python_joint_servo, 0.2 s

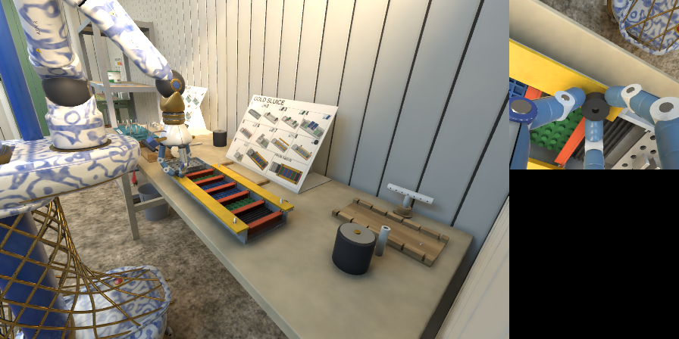R joints 104 39 64 135 -57 41 -86, 271 -242 64, 1 0 -100, 2 100 0, 22, tips 0 -18 146, 17 10 147, -17 10 147. Torso joints 579. Base. Camera 27 -889 348, 60 71 -38, 77 -63 4
arm.servo_j([1.820, 0.672, 1.117, 2.354, -0.995, 0.720, -1.501])
arm.gripper.move(0.022)
arm.move_thumb(0.000, -0.018, 0.146)
arm.move_index(0.017, 0.010, 0.147)
arm.move_middle(-0.017, 0.010, 0.147)
torso.move(0.579)
base.move(0.000, 0.000, 0.000)

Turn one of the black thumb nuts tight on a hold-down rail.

arm.servo_j([1.819, 0.672, 1.115, 2.354, -0.994, 0.718, -1.497])
arm.gripper.move(0.005)
arm.move_thumb(0.000, -0.007, 0.140)
arm.move_index(0.002, 0.001, 0.138)
arm.move_middle(-0.001, 0.001, 0.137)
